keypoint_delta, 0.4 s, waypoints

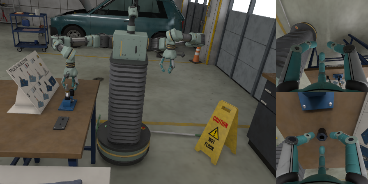R -408 649 1386, 0 100 0, -86 0 51, 49, tips 0 -32 147, 28 16 146, -28 16 146. L 247 487 1437, 0 100 0, 46 0 -89, 33, tips 0 24 146, 21 -12 147, -22 -13 147. Base. Camera 711, 4 42 91, 100 -8 0

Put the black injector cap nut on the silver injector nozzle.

R499523500498500507504500493t500504500i496498500m503498500 L500500500502500496498500504t500500500i500500500m500500500 B500500500
